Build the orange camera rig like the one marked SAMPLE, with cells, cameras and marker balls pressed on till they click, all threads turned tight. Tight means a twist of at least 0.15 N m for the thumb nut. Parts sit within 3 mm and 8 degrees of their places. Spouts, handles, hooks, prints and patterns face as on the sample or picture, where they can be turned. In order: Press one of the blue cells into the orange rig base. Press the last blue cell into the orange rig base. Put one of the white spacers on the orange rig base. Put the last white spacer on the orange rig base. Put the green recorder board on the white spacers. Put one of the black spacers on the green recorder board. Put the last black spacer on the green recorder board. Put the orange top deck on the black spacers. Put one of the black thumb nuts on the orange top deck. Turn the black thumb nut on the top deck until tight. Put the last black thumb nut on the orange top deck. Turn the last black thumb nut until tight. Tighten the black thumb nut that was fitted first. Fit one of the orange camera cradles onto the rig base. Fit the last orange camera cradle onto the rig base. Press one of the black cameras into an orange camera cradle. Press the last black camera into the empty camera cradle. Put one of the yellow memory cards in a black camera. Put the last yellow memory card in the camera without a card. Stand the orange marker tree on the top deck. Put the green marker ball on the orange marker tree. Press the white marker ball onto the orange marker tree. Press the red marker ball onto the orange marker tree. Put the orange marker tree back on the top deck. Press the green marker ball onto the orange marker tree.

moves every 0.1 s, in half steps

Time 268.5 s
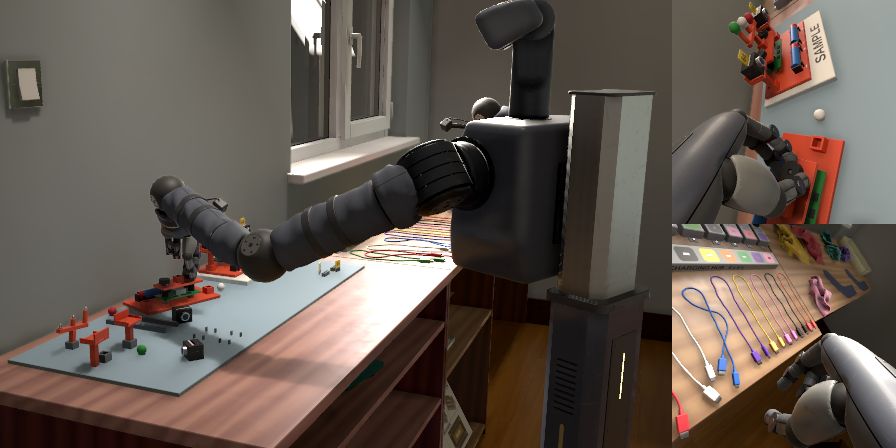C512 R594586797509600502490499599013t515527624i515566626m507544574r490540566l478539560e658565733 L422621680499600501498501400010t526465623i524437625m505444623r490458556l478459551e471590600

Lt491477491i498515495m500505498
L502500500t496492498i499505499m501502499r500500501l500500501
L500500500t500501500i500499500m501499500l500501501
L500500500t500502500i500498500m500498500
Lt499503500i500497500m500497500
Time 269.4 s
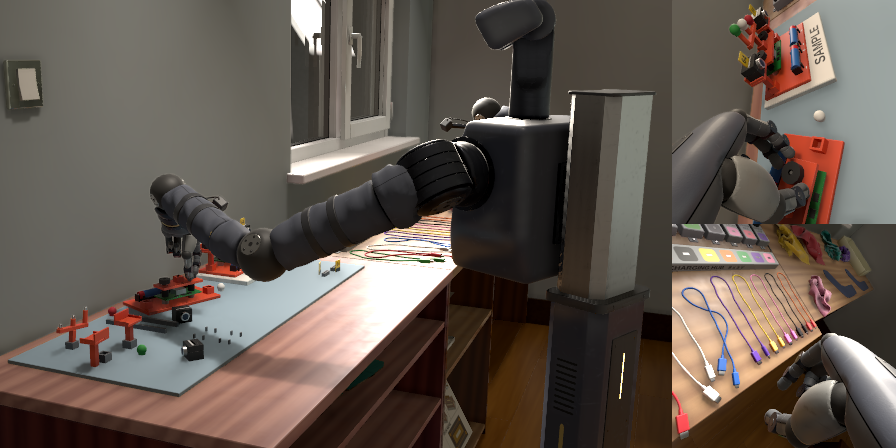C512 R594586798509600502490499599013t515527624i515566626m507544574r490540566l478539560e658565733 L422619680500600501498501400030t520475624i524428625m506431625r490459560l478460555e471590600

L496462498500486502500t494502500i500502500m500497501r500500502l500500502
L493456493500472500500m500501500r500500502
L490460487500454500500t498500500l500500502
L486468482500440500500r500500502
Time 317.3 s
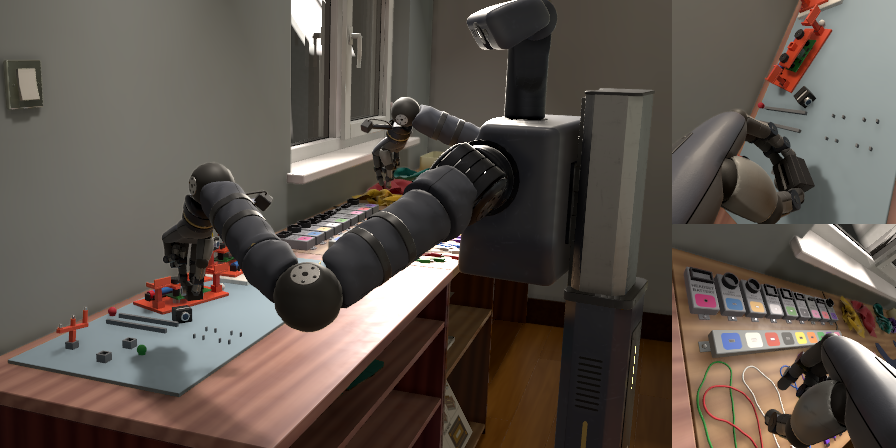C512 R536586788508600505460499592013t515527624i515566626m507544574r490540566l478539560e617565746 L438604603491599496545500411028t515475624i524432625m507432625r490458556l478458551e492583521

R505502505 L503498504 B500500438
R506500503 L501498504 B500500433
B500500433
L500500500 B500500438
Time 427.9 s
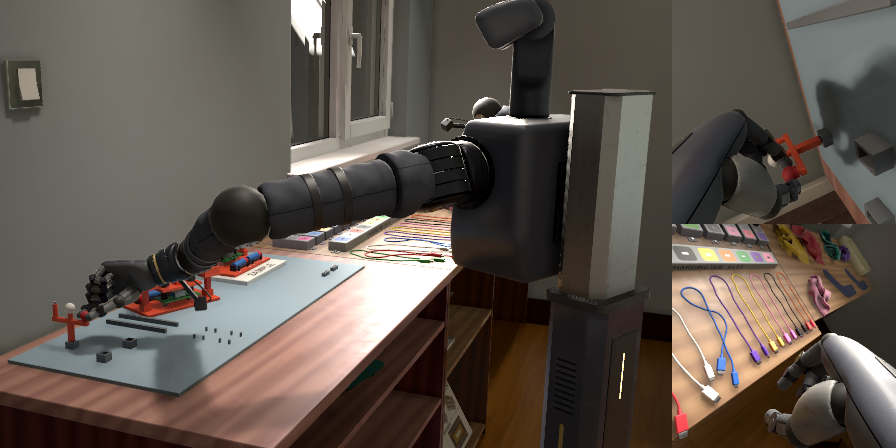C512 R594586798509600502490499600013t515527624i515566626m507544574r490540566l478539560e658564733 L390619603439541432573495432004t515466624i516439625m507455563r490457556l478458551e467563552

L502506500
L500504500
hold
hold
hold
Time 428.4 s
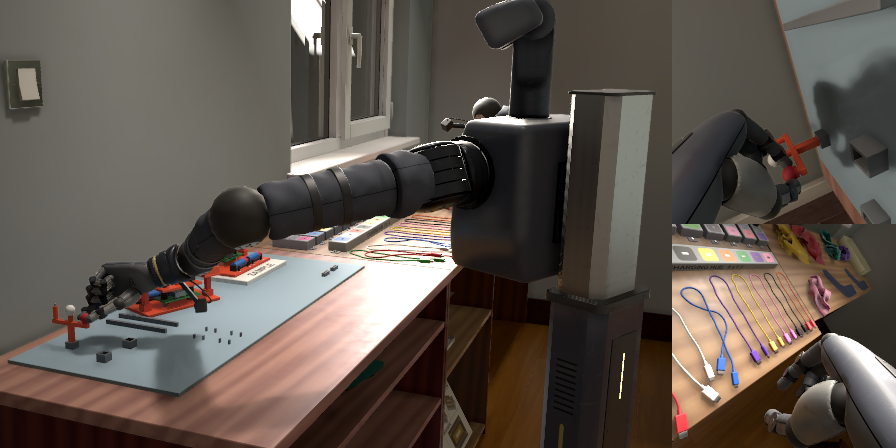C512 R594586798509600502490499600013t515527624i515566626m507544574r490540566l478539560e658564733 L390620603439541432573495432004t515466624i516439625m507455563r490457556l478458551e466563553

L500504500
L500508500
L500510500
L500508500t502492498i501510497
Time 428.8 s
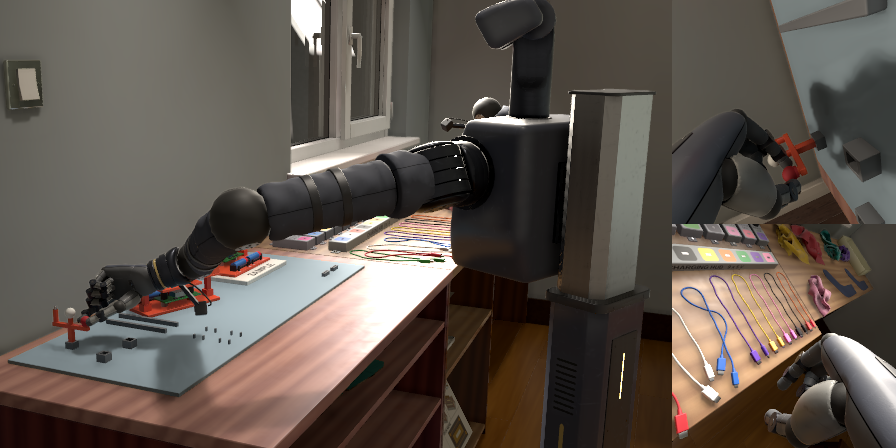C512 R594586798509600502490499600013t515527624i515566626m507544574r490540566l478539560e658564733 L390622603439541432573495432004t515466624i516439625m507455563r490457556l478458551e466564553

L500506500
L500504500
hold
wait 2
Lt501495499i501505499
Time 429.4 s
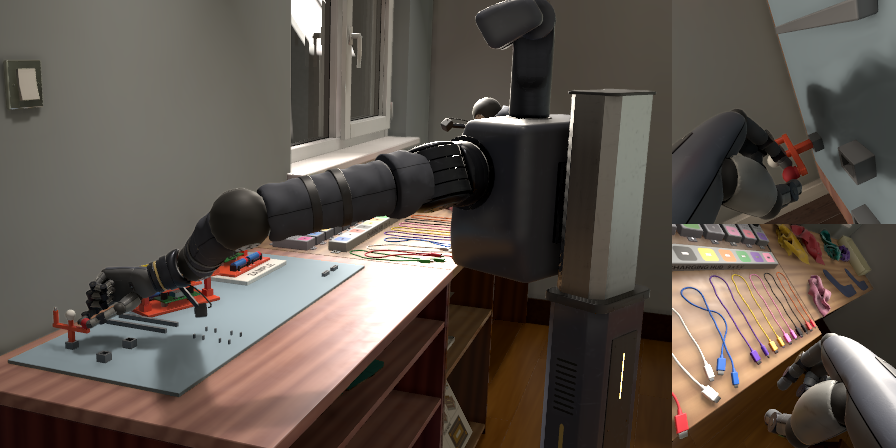C512 R594586798509600502490499600013t515527624i515566626m507544574r490540566l478539560e658564733 L390623603439541432573495432004t516467624i516439625m507455563r490457556l478458551e466564554

Lt500499500i500500501
Lt500502500i500499500
Lt500503500i500498499
Lt500504500i500497499
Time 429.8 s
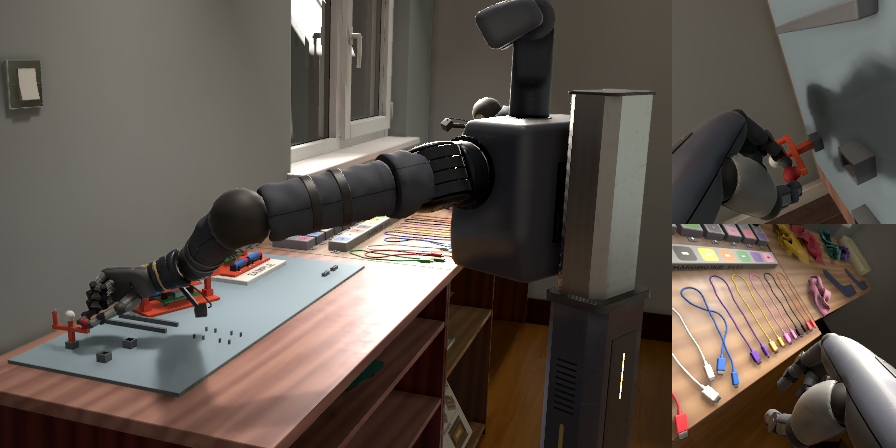C512 R594586798509600502490499600013t515527624i515566626m507544574r490540566l478539560e658564733 L390623603439541432573495432007t516469624i516438626m507455563r490457556l478458551e466564554

Lt500505500i499495500m500500502r500501502l500501501
L502498502m500501507r500502504l501503503
L505494505m500502508r500501504l500501503
L509488509500498498500m500502505r500503504l501501506
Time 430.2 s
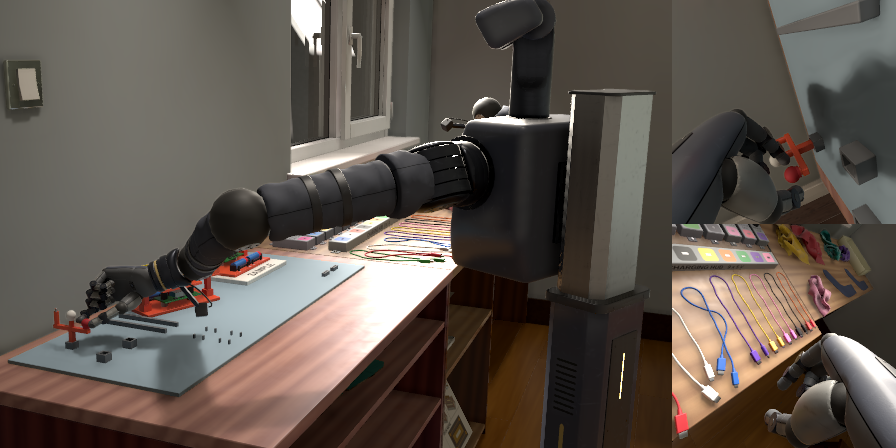C512 R594586798509600502490499600013t515527624i515566626m507544574r490540566l478539560e658564733 L391622604439541432573496432014t515473624i515433626m507457569r490459560l478460554e466564554

L509480511502496498500m499501503r500501505
L508470515507488495500m499500502l501501504
L508462513513480490500r500499503l500500502
L503458510520470486500m500500502l500500501
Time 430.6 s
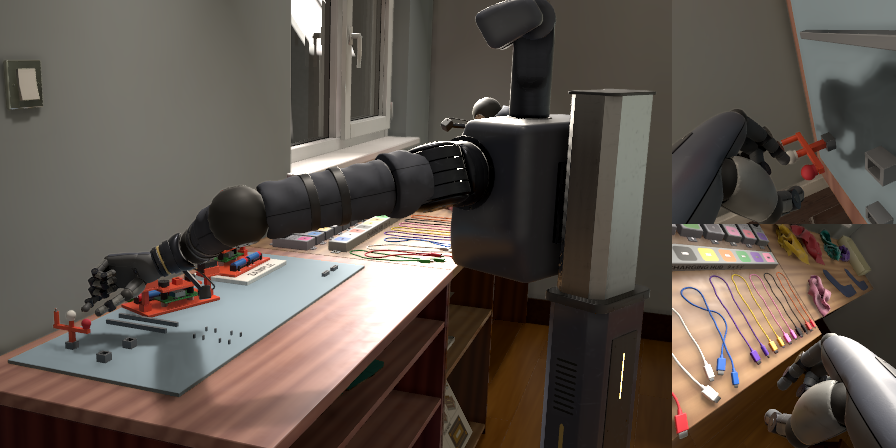C512 R594586798509600502490499600013t515527624i515566626m507544574r490540566l478539560e658564733 L393617606447547430578496438014t515473624i515432626m506458572r490460565l479461559e465563555

L495460507524460485500m500499502r500500501
L489470505528452486500r500500501
L486480502530450488500e486494545
L484488498532448490500m500499501
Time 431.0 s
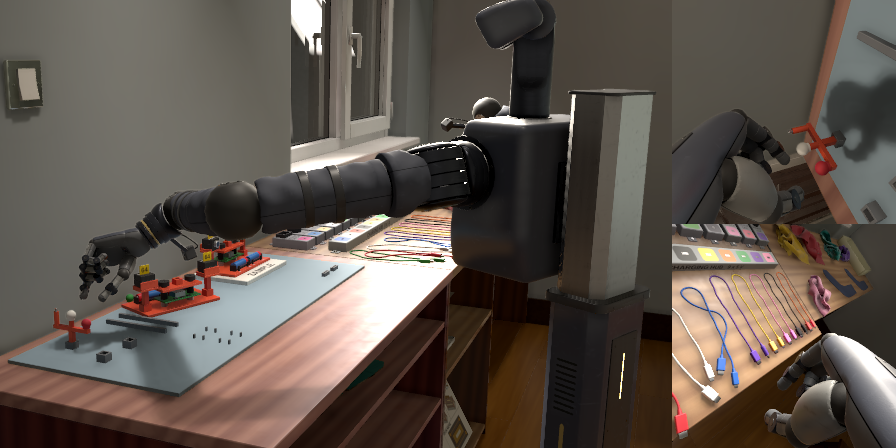C512 R594586798509600502490499600013t515527624i515566626m507544574r490540566l478539560e658564733 L392611607477566429594496466014t515474624i515432626m506457573r490460566l478461559e463562563

L482492496533446494500
L480496495534444498500
L480496495534446500500
L483496494534446504500
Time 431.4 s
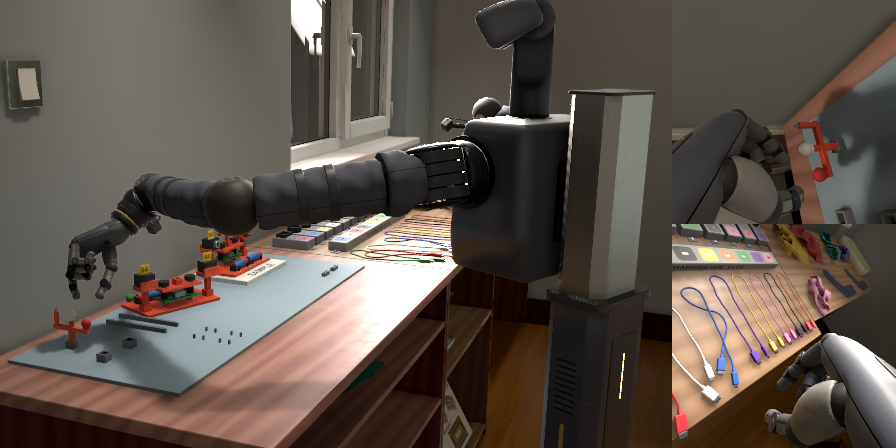C512 R594586798509600502490499600013t515527624i515566626m507544574r490540566l478539560e658564733 L389610607505583444600497505014t515474624i515432626m506456574r490460566l479461559e461563571

L485496492531446508500
L487498490531446512500
L487498492530446514500
L487498492528446516500e501496510
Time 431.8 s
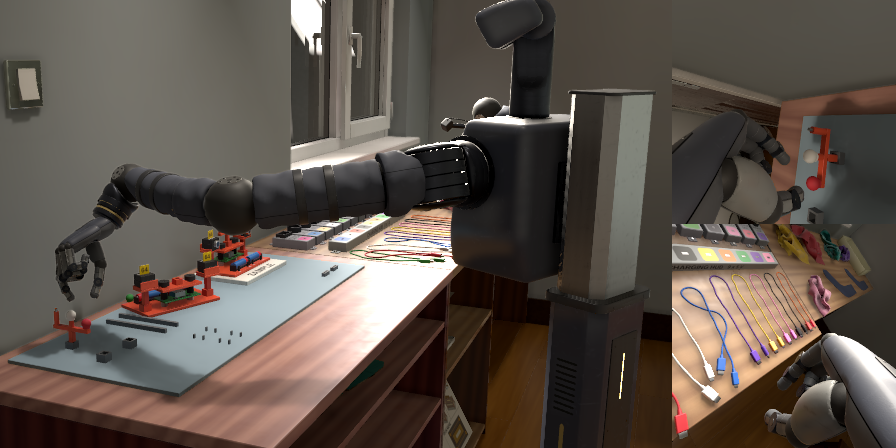C512 R594586798509600502490499600013t515527624i515566626m507544574r490540566l478539560e658564733 L387610606516594470590499544014t515474624i515432626m506456574r490460566l479461559e461563576

L487498494528446520500e499496508
L489498494525446523500
L491498493523448525500
L493498493519448527500
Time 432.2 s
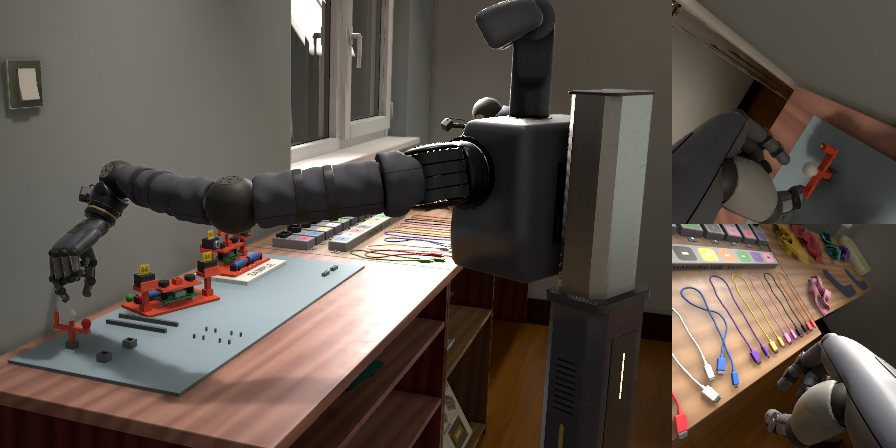C512 R594586798509600502490499600013t515527624i515566626m507544574r490540566l478539560e658564733 L384610606507600494566500575014t515474624i515432626m506456574r490460566l479461559e461563577

L493500495517450526500
L494500499513458524500
L494500497508466519500
L496500498505480511500
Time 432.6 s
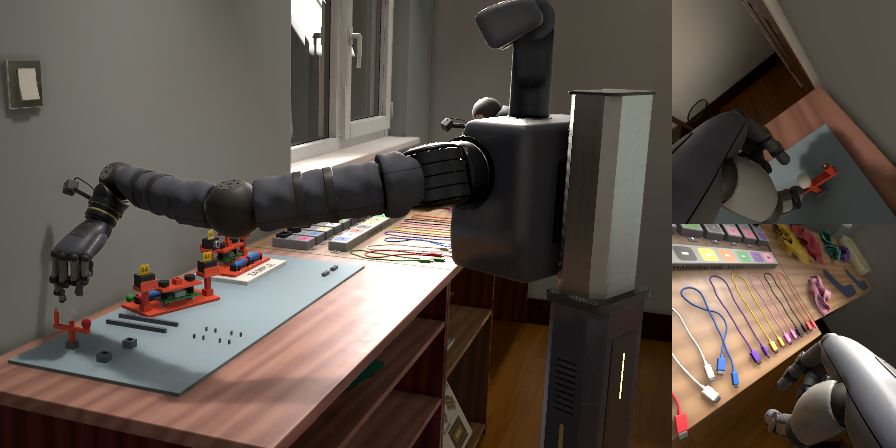C512 R594586798509600502490499600013t515527624i515566626m507544574r490540566l478539560e658564733 L382610605490599503539501592014t515474624i515432626m506456574r490460566l479461559e461565578

hold
hold
hold
Lt499504501i500495501m500500504
Lt499516502i501483502m499496522
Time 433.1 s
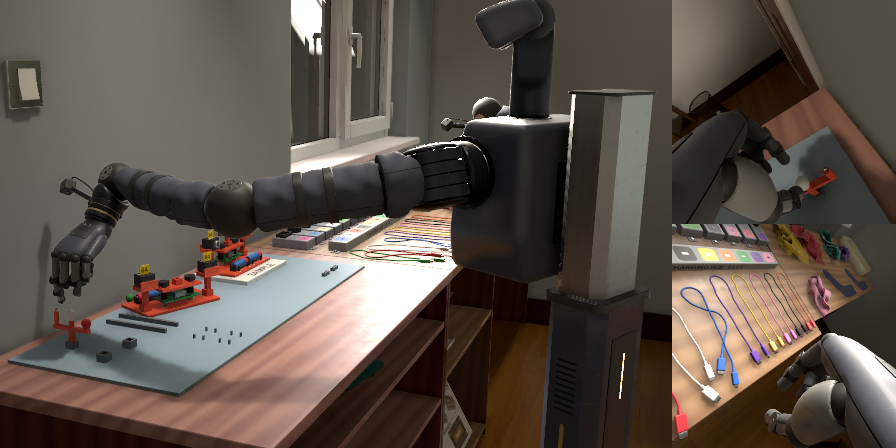C512 R594586798509600502490499600013t515527624i515566626m507544574r490540566l478539560e658564733 L382610605489599504536501593014t515474624i515432626m506456574r490460566l479461559e461565578

Lt500529501i504471501m498474543
Lt500533498i508469498m497451545
Lt501524496i506479496m501449528
Li505490497m502460508
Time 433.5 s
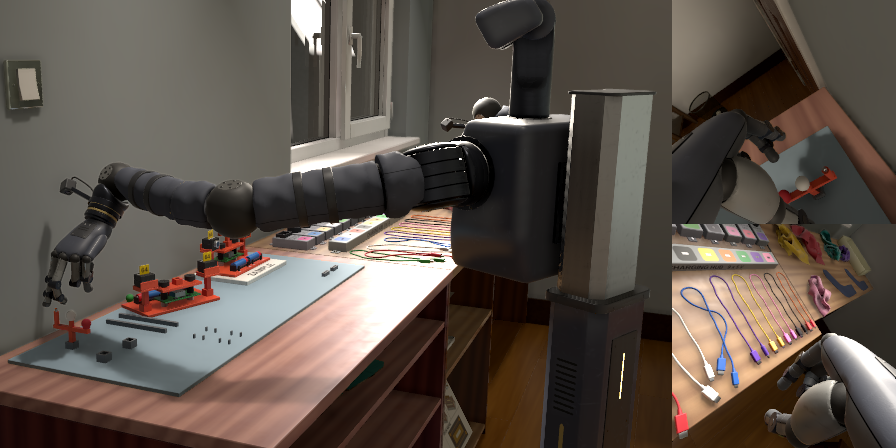C512 R594586798509600502490499600013t515527624i515566626m507544574r490540566l478539560e658564733 L382610605489599504537501593078t515504625i520400626m504423622r490460566l479461559e461565578

Lm502479500
hold
hold
hold
hold
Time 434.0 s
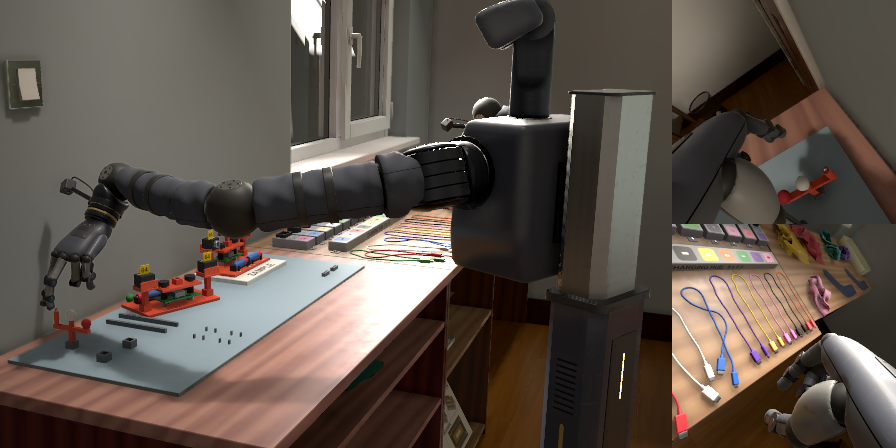C512 R594586798509600502490499600013t515527624i515566626m507544574r490540566l478539560e658564733 L382610605489599504537501593096t516512623i523398625m506393625r490460566l479461559e461565578

L502506500498500500500t499485502i500507500m500509500
L502512500t499481502i500510500m500513500
L502520500496500501500i500510500m500513500
L502520502t500488500i500509499m501513500
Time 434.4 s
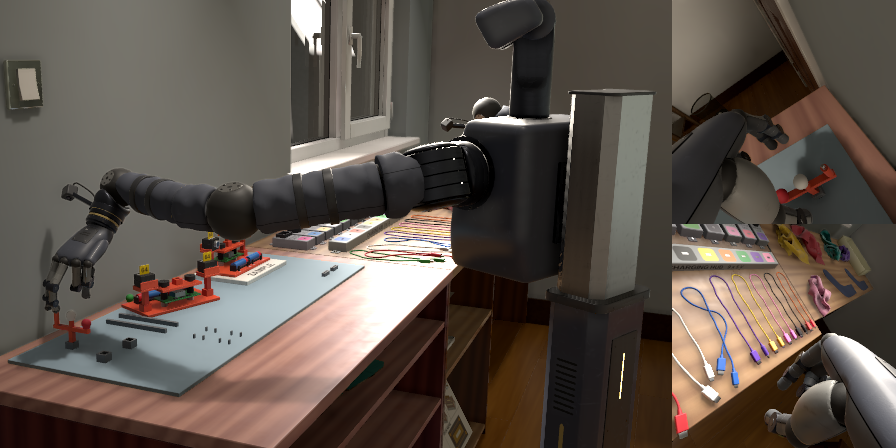C512 R594586798509600502490499600013t515527624i515566626m507544574r490540566l478539560e658564733 L382613605489599502537502593074t515495625i523407626m506405625r490460566l479461559e461566578

L502514502t500488500i500511500m501512500
Lt500487500i500511500m500512500
Lt500488500i500512500m500512500
Lt500491500i500512500m500512500
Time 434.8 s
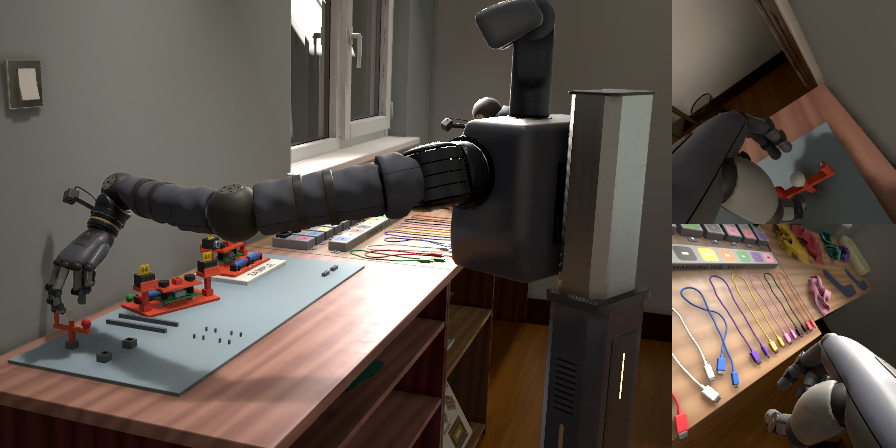C512 R594586798509600502490499600013t515527624i515566626m507544574r490540566l478539560e658564733 L382614605488599502537503593043t515480625i523422625m506422625r490460566l479461559e461567579

Lt500492500i500512500m500512500
Lt501499500i500501500m500501500
Lt501491498i500504499m500504499r500500498l500500499
Lt500499500i500502500m500501500r499500500l501500500
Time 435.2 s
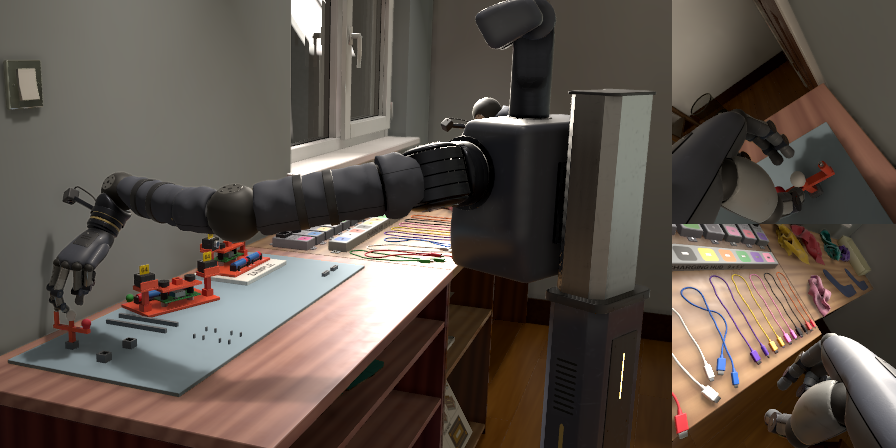C512 R594586798509600502490499600013t515527624i515566626m507544574r490540566l478539560e658564733 L382614605488599502537503593029t515473624i523429625m506429625r490460565l478461559e461567579

Lt500491498i500507499m500506499r500500499l500500499
Lt500502501i500502501m500502501r500500501l500500501
L500502500t500496500i500502500m500502500
L500506500498500500500t500504501i500499501m500500501
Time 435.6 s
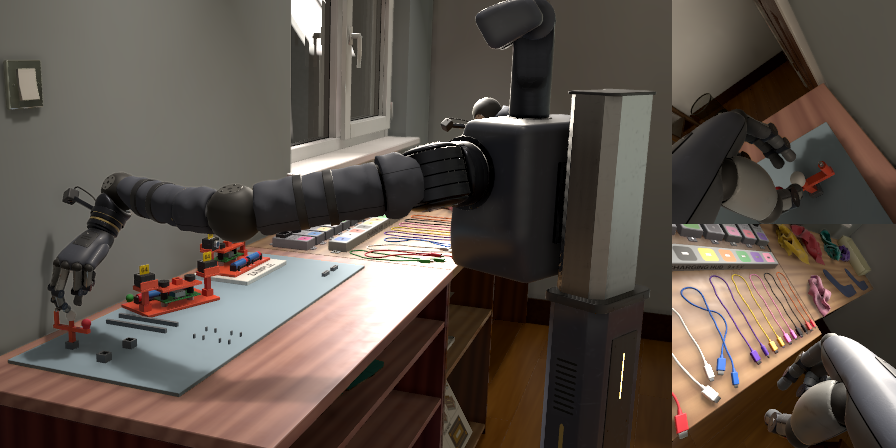C512 R594586798509600502490499600013t515527624i515566626m507544574r490540566l478539560e658564733 L382615605488599501537503593023t515470624i523433626m506432625r490460566l478461560e461567579

L500514500
L500524500
L500532500
L500536500
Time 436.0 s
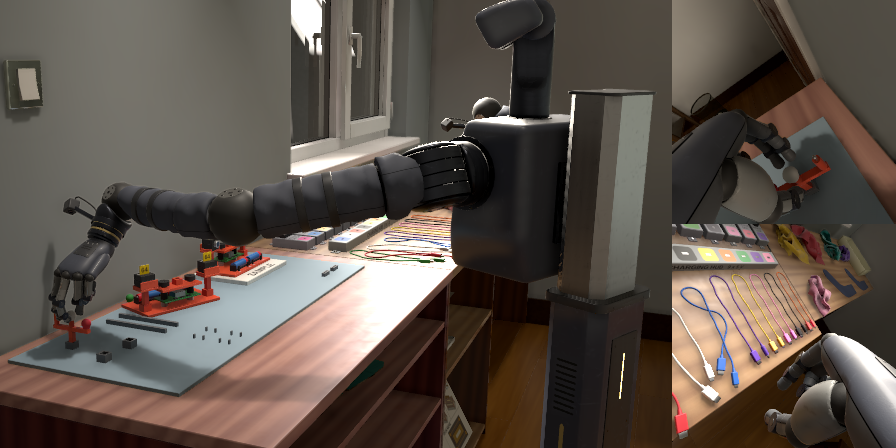C512 R594586798509600502490499600013t515527624i515566626m507544574r490540566l478539560e658564733 L382619605488599501537504593026t515473624i523432626m506432626r490460566l478461560e461569580

L500534500
L500530500
L500522500
hold
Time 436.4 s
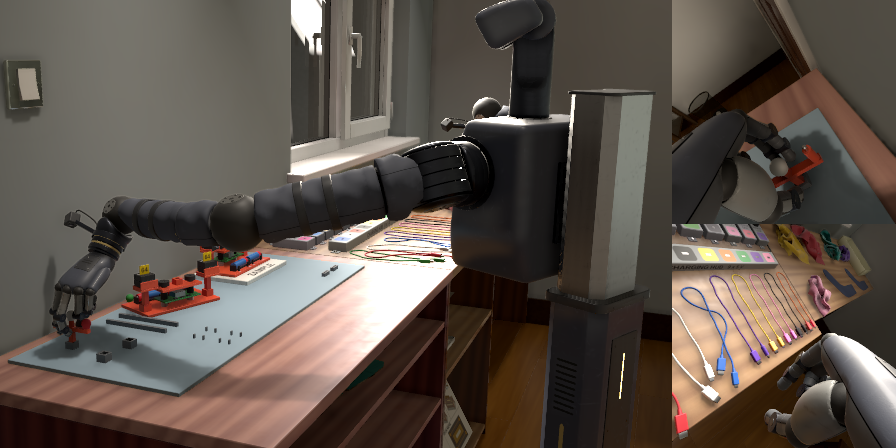C512 R594586798509600502490499600013t515527624i515566626m507544574r490540566l478539560e658564733 L382626605488599501537504593026t515474624i523432626m506432626r490460566l478461560e462571581

hold
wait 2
Lt500496500i500506500m500504500
Lt500494500i500507500m500506500
Li500508499
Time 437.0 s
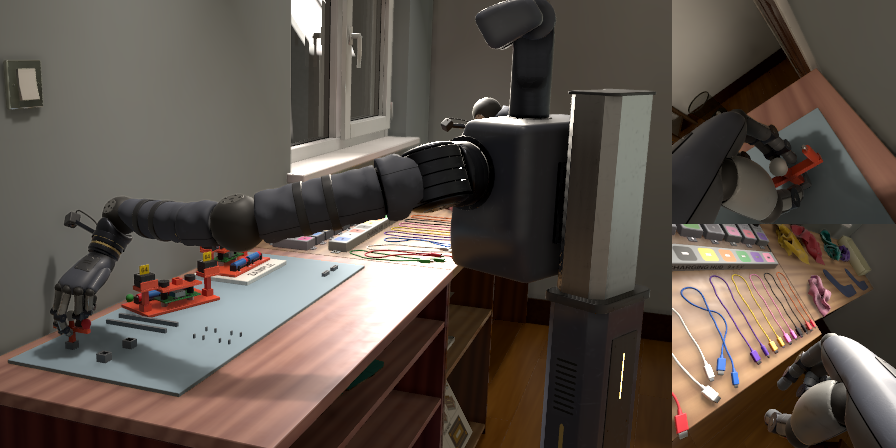C512 R594586798509600502490499600013t515527624i515566626m507544574r490540566l478539560e658564733 L382626605488599501537504593020t515471625i523437626m506436626r490460566l478461560e462571581

Lt500495500i500508499m500506500
Lt500496500i500507500m500506500
Lt500496500i500505500m500506500
Lt500495500i500506500m500506500
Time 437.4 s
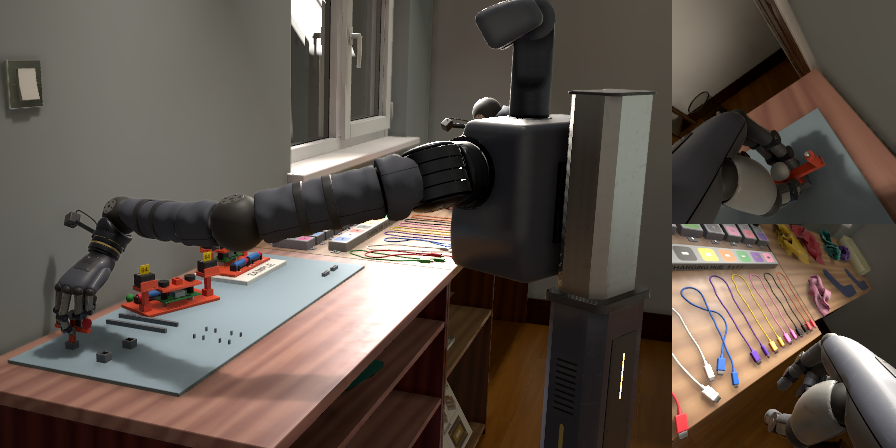C512 R594586798509600502490499600013t515527624i515566626m507544574r490540566l478539560e658564733 L382626605488599501537504593008t515466625i524444626m506442626r490460566l478461560e462571581

Lt500500499i500501499m500506499
Lt501491497i499506498m500504498l501500499
Lt502481493i498509496m499507495r500500497l501500497
Lt503472489i497513495m499510494
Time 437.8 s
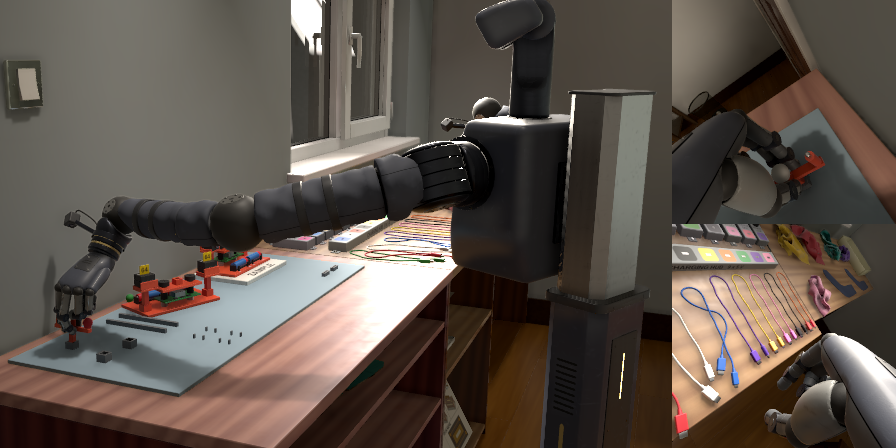C512 R594586798509600502490499600013t515527624i515566626m507544574r490540566l478539560e658564733 L382626605488599501537504593005t515465624i524446626m507445625r490460565l479461559e462571581

Li497513494m499511494r500500497
Lr500500497l500500498
Li496514494l501500498
Lr500500497l501499498
